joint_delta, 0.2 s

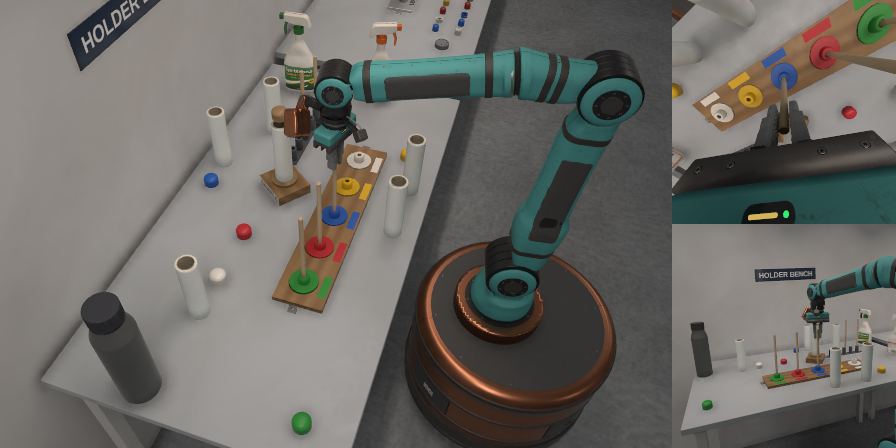R joints -6 -9 109 0 80 26, 557 49 208, 0 0 -100, 35 94 0, 16. Base. Camera 304 1065 1145, 16 -65 -74, -97 -25 1

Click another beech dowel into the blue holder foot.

R500500500500500500515 B500500500
